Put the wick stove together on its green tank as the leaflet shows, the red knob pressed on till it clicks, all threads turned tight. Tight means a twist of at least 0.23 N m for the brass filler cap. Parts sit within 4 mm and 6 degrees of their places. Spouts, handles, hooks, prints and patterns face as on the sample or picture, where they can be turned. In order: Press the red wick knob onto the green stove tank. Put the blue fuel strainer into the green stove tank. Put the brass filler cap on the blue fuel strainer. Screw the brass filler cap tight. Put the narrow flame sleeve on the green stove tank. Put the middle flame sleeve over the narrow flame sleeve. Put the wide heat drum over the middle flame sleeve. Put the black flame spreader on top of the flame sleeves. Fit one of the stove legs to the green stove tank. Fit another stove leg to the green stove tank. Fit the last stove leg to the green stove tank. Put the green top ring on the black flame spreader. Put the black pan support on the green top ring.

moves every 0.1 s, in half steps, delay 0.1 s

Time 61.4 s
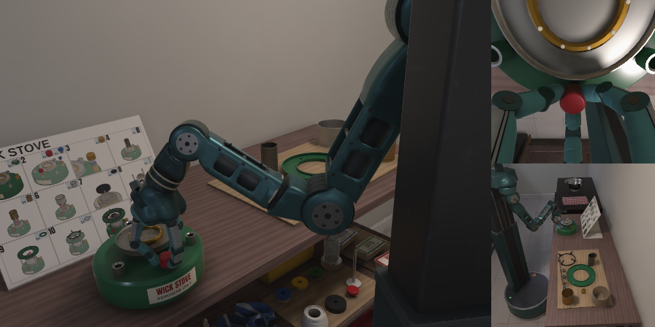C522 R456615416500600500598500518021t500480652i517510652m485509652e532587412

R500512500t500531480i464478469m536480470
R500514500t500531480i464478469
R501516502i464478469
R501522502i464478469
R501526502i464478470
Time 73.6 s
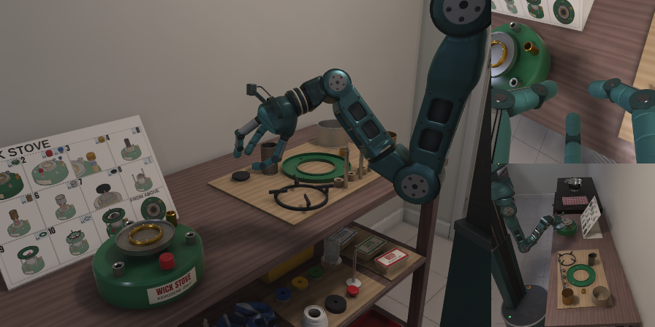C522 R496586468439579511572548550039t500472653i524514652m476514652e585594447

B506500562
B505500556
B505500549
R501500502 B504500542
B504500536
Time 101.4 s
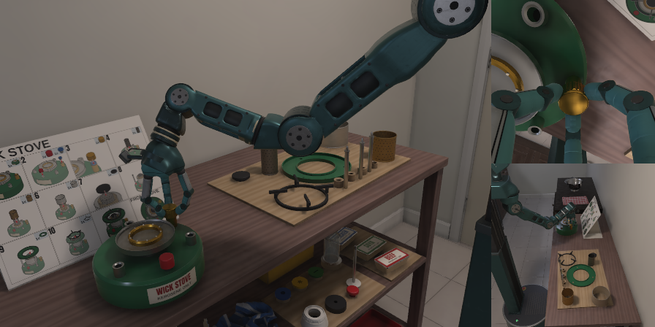C522 R451609457500600500577500564027t500478652i520511652m481511652e527568455

R502500501500592500500
R502498501500558500500
hold
R502498499500504500500
hold
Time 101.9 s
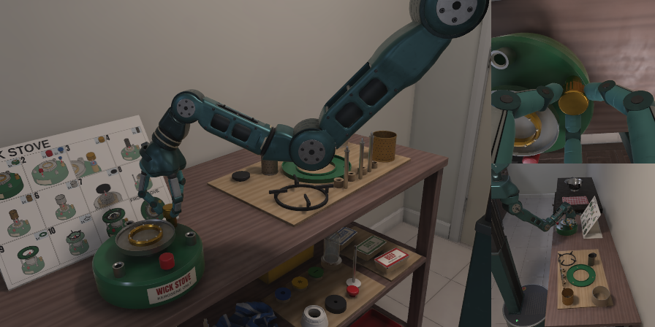C522 R451609457500600500600500509027t500478652i519511652m481511652e531573450

hold
R502500501500498500500t500510496i488493494m512493495
R502500499502494499500t500503499i496497499m504498499
R502500499502484499500t500499500i501500500m499500500
R502502501499468498500t500499500i501501500
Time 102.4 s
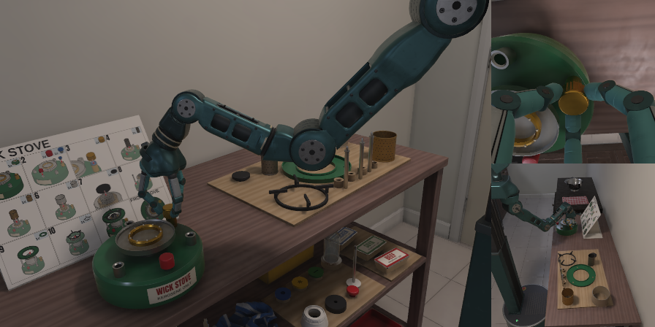C522 R451609457500600501599500511029t500478652i520512653m480511653e531573450

R502502501499440498500t500498500i501501500m498501500
R500500500499416498500t500498500i502501500m498501500
R498500501500406500500t500497500i504502500m496502500
R500500500498404501500t500497499
R501498502498404501500t500498500
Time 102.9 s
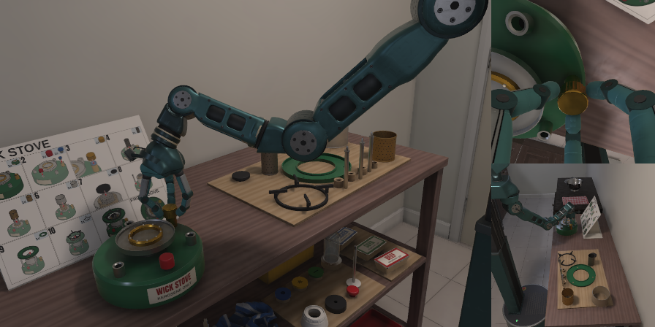C522 R451610457501600501572499570036t500473653i523513652m477513653e525567456

R499498502498402501500
R498500501500402500500
R498500499500410500500
R499498498498444501500t500499500m499500500
R500498500498478501500
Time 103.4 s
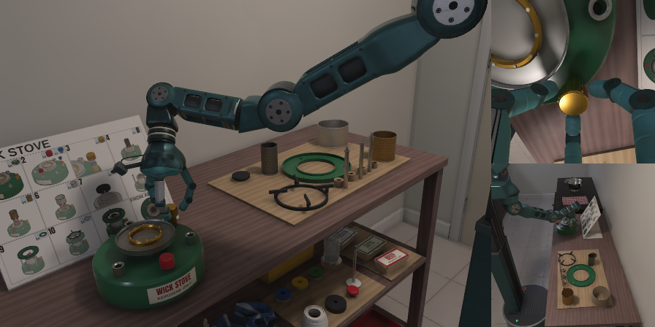C522 R451610457500600501501499600040t500472653i525514652m476514653e515552459

hold
hold
hold
hold
R500500500502502499500t500505500i496497500m505497500
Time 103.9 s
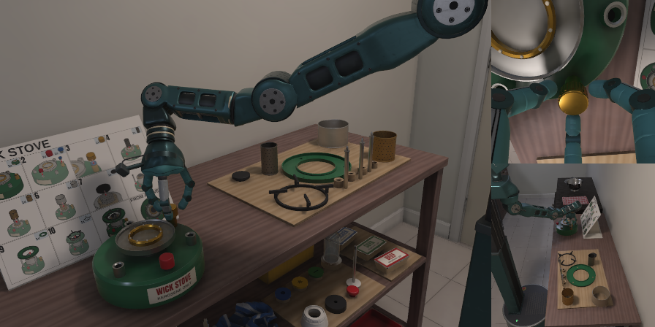C522 R451609457500600500491500600041t500471653i525514652m475514653e514549459

hold
R502500499500502500500t500505500
R500500500500506500500t500501499m502499499
R500500500500516500500t500505498i494496497m507496497
R500500500500530500500t500509497i489493495m511493495
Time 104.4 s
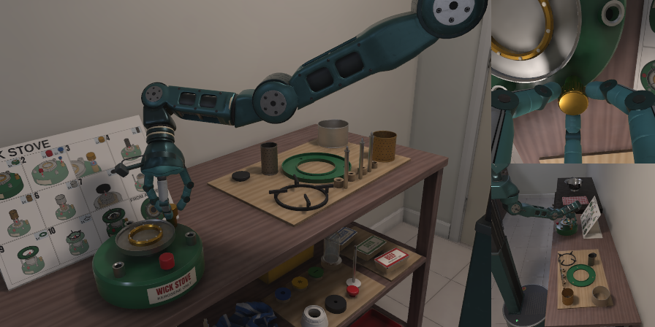C522 R451609457500600500495500600032t500476652i521512653m479512653e514550459

R500500500500558500500t500509497i488493495m512493495
R500500500500584500500
R502500499501594502500
R502500499501596502500t500509497i489494495m512493495
R500500500500598500500t500510496i487493494m513492494
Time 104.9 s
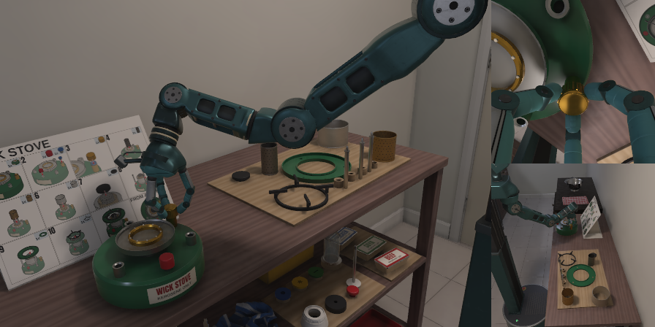C522 R451610457500600501556499583028t500477652i520511652m481511652e523563457

R500500500500598500500t500511495i485491492m515491492
R502500499500596500500t500512495
R502498501500590500500
R501498502500558500500
hold
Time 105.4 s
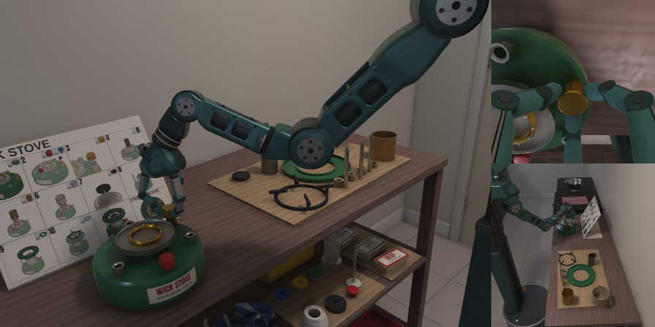C522 R451610457500600500599500512028t500478652i519511652m481511652e530572450

hold
hold
Rt500506498i492496497m508495497
R502498501500496500500t500499500i500500501m501500500
R501498502500484500500i501500500m499500500
R501500502500468500500t500499500i501501500m499501500
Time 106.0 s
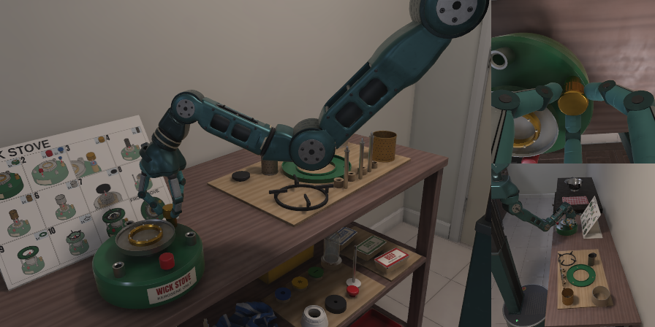C522 R451610457500600500600500510029t500477652i520512652m480511653e531573450

R500500500500440500500t500499499i502501499m498501499
R502500499500416500500t500497500i503502500
R500500500500406500500t500497500m498501500
R500500500500402500500t500497500i502501500m498501500
R498498501500402500500t500499500m498501500
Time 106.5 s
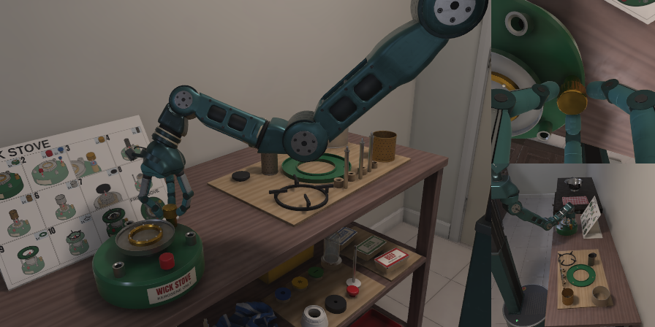C522 R451610457500600501578499563036t500473652i523513652m478513652e527569454

R498500501500404500500t500499500i501501500m498501500
R498500501500404500500
R500500500498410499500i501501500
R499498498498442499500
hold
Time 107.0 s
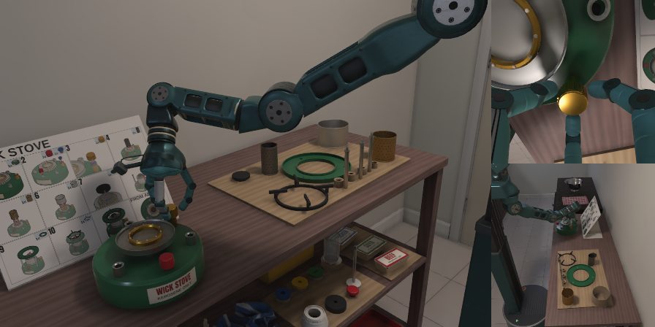C522 R451610457500600500501500600040t500472652i524514652m476514652e515552459

R502500499
hold
hold
Rt500502500i498499500m502499500
R500502500500502500500t500504500i496498500m504498500
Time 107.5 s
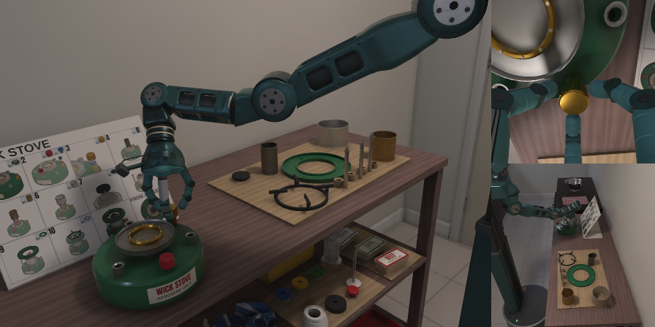C522 R451609457501600500492500600040t500472652i525514652m476514652e514549459

R500500500
R500500500500504500500t500504500i496498500m504498500
R500498500500516500500t500499500i499500500m501500500
R501500502500532500500t500503499i495497498m504497498
R501500502500558500500t500508497i489494495m511494495
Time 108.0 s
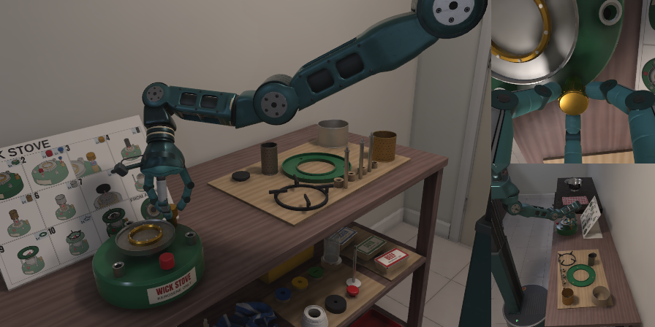C522 R451609457501600500500500600033t500475652i522512653m479512652e515551459

R500500500502582499500t500511496i486492494m513492494
R502500499502594501500i488493494m513492494
R502500499501598502500t500511495i487493494m514492493
R502500499500598500500
R500500500500596500500
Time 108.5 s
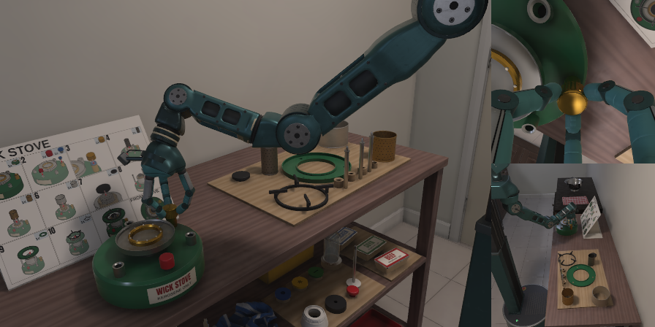C522 R451610457500600500571499571028t500477652i519511651m481511651e525566456

R500498500500596500500
R500498500501590502500
R500498500501558502500
hold
hold
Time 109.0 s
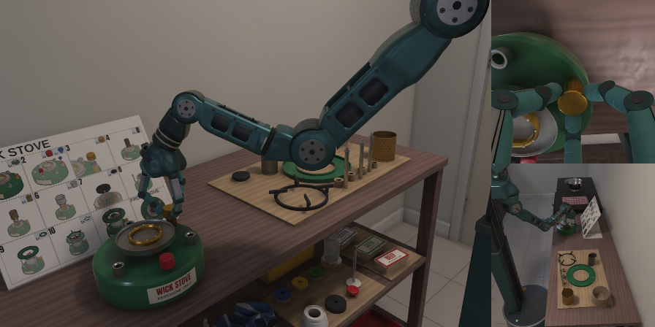C522 R451610457500600500600500508028t500477651i519511651m481511651e531573450

hold
R500498500t500506498i493496497m507496497
R500498500500496500500t500501500i499500500m501500500
R500498500500484500500t500499500i501500500m499500500
R500500500500468500500t500498500i501501500m499501500
R500500500499440498500t500498499i502501499m498501499
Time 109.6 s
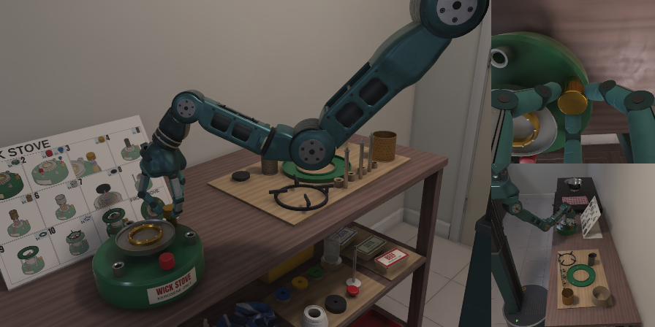C522 R451610457500600500599500513031t500476652i520512652m480512652e531573450

R500500500499416498500t500498500
R500500500500406500500
R500500500500404500500i502501500m498501500
R501500502498402501500t500498500i502501501m498501501
R501500502498402501500i502501501m498501501
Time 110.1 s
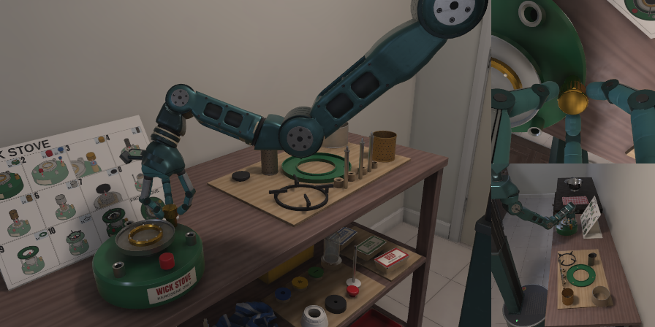C522 R451610457501600501565499576035t500473652i522513651m478513651e525567455

R499500502500404500500i502501501
R498498499500410500500t500499501m499501501
R499498498498442501500
hold
hold
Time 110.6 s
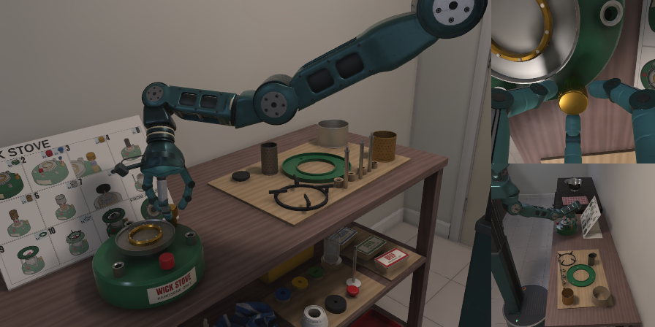C522 R451609457500600500493500600040t500471653i524514652m475514653e514550459

hold
Rt500506500i496498500m505497500
hold
R500500500502502499500t500506500i496498500m505497500
R500500500502506499500t500501500m501499500
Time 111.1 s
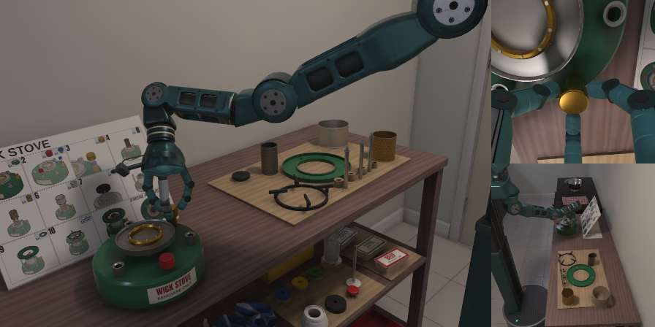C522 R451609457500600500492500600034t500475653i522513652m478513653e514550459

R500500500500516500500t500505498i495497498m505497497
R500500500500530500500t500509496i489494495m512493494
R501500502500558500500t500514494i484491492m517490491
R501500502500584500500
R501498502500594500500
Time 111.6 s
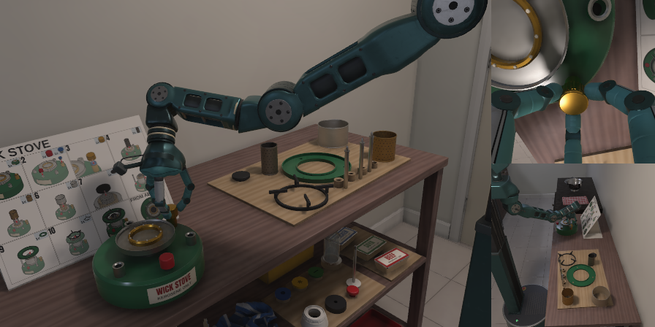C522 R451610457501600501516499599028t500478652i520511652m481511652e518556458

R500498500501596502500m515491493
R501498502501598502500
R502498501500598500500
R502498501500598500500
R502498501500590500500
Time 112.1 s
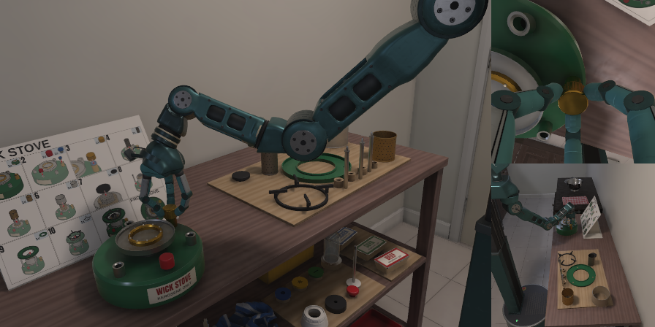C522 R451610457501600500587500550027t500478652i519511652m481511652e528570453

R502498501501556502500
R501498502502522499500
R501498502502504499500
hold
Rt500509496i489494495m512493494
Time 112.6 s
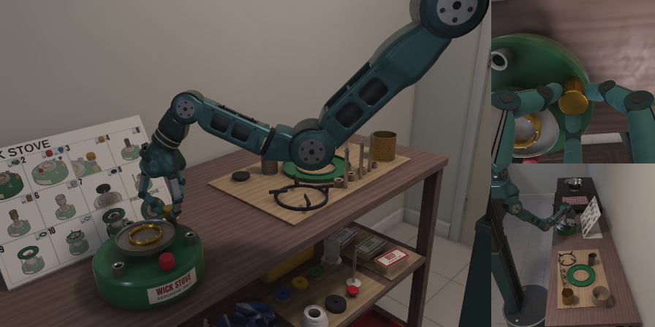C522 R451610457500600500600500508027t500478652i519511652m481511652e531573450

R502498501t500503499i496498499m504498499
R502498501500494500500t500499500i501500500m499500500
R502498499500482500500t500499500i501501500m499501500
R500500500499466498500t500498500i502501500m499501500
R500500500499440498500i502501500m498501500
